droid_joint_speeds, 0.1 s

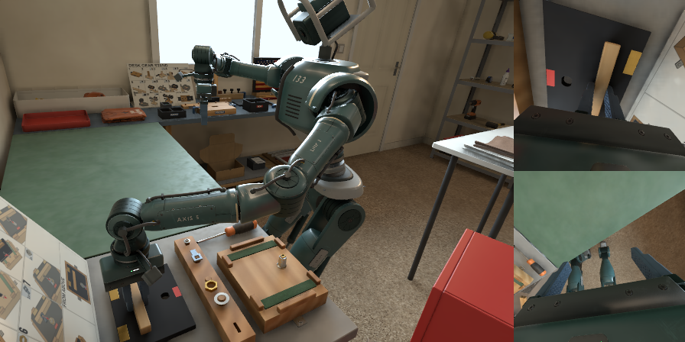R joints 91 43 -76 116 -82 103 -106, 388 -151 1054, 0 0 -100, 0 -100 0, 110. L joints 59 44 -56 50 66 -84 -70, 553 449 825, 0 0 -100, 94 34 0, 20. Torso joints 408. Base. Camera 438 965 1376, -21 -88 -43, -98 19 7

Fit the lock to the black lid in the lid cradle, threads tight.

[0.00, 0.01, 0.00, 0.02, 0.00, 0.00, 0.00, 0.00, 0.06, 0.10, 0.03, 0.20, 0.01, -0.16, 0.09, 1.00, 0.000, 0.000, 0.000, 0.00]
